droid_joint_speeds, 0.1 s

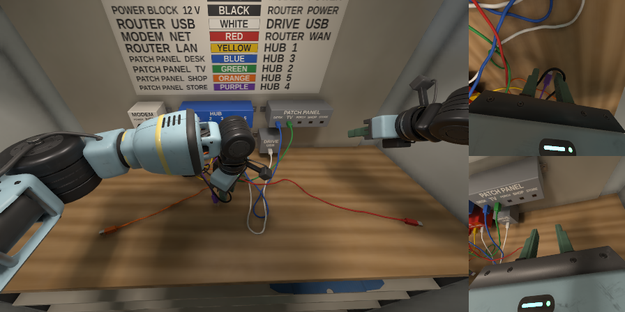R joints 148 70 -118 116 65 -51 52, 586 -350 223, 77 8 -64, 9 -100 -1, 34. L joints 113 12 -90 91 83 -96 -43, 496 21 73, 8 12 -99, -85 52 -1, 31. Torso joints 427. Base. Head 0 40. Camera 189 0 475, 76 0 -65, 0 -100 0

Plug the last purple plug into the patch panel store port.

[0.00, -0.01, 0.00, 0.00, 0.00, 0.00, 0.00, 0.69, -0.02, -0.03, -0.10, -0.11, -0.11, -0.03, 0.11, 0.71, 0.000, 0.000, 0.000, 0.00, 0.00, 0.00]
